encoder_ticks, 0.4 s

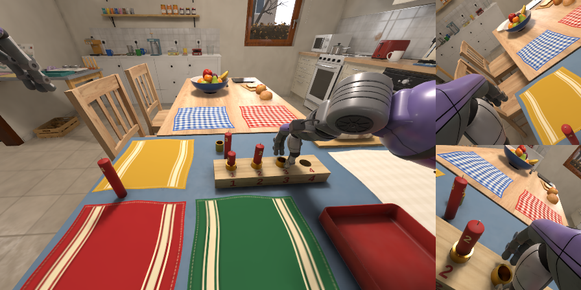R joints 135 63 -86 123 -117 76 -118, 553 -205 63, 3 1 -100, 100 1 3, 38, tips 15 21 125, 24 73 125, 6 73 125, -10 40 66. L joints 154 69 -67 110 90 -102 40, 486 302 267, 0 0 -100, -100 0 0, 96, tips 15 12 123, 21 -106 124, 4 -106 125, -13 -107 122. Torso joints 199. Base. Camera 236 -4 334, 82 -4 -57, -5 -100 0
3582,2766,1071,3447,719,2912,708,38,15,21,125,24,73,125,6,73,125,-10,40,66,3805,2834,1283,3296,3068,887,2500,96,15,12,123,21,-106,124,4,-106,125,-13,-107,122,199,0,0,2048

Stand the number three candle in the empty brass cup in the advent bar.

3671,2702,1088,3340,818,2965,641,38,15,20,125,24,73,125,6,73,125,-10,41,65,3808,2832,1285,3294,3069,884,2500,96,15,12,123,21,-106,124,4,-106,125,-13,-107,122,197,0,0,2048
